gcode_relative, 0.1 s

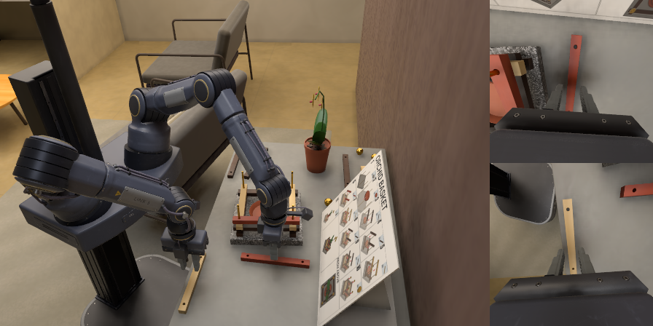R 419 -122 76, 0 1 -100, 94 34 0, 27. L 589 50 51, 0 0 -100, 33 -94 0, 34. Base. Camera 955 -640 937, -44 68 -59, 86 50 -6

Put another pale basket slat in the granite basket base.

T2 G91 G1 X0.1 Y-0.6 Z-8.6 A0.1 B0.1 C-0.1 S33.9
